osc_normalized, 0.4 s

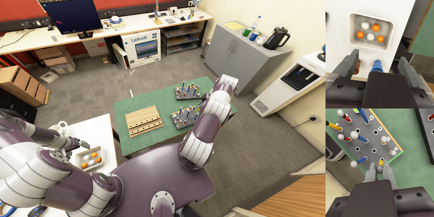R 390 -530 928, 17 28 -94, 86 -51 0, 17. L 361 382 991, 0 0 -100, 0 -100 0, 94. Base. Camera 8 -29 1707, 51 -21 -83, -38 -92 0

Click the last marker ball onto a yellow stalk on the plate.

[-0.001, -0.010, -0.135, 0.000, 0.000, 0.000, 1.00, 0.000, 0.000, 0.000, 0.000, 0.000, 0.000, -1.00, 0.000, 0.000, 0.000]
